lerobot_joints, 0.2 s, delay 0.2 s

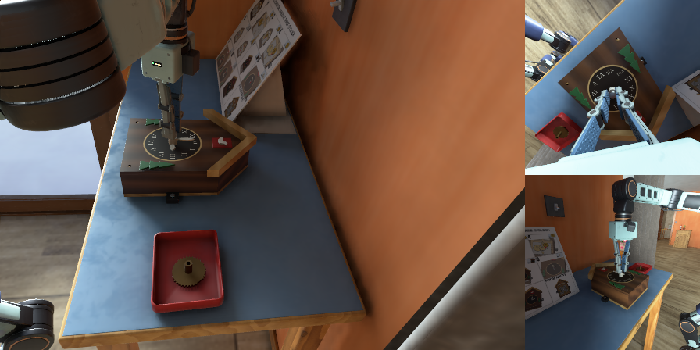R joints 19 77 86 94 -77 86 107, 498 241 111, -1 0 -100, 54 84 -1, 16. Torso joints 359. Camera 426 -377 540, 32 68 -66, 94 -32 13
{"j1.pos": 19.4, "j2.pos": 77.4, "j3.pos": 86.4, "j4.pos": 94.2, "j5.pos": -77.0, "j6.pos": 86.0, "j7.pos": 106.6, "grip.pos": 11, "t1.pos": 358.5}

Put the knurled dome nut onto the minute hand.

{"j1.pos": 19.0, "j2.pos": 74.4, "j3.pos": 83.6, "j4.pos": 94.1, "j5.pos": -74.7, "j6.pos": 83.1, "j7.pos": 148.2, "grip.pos": 0, "t1.pos": 358.0}
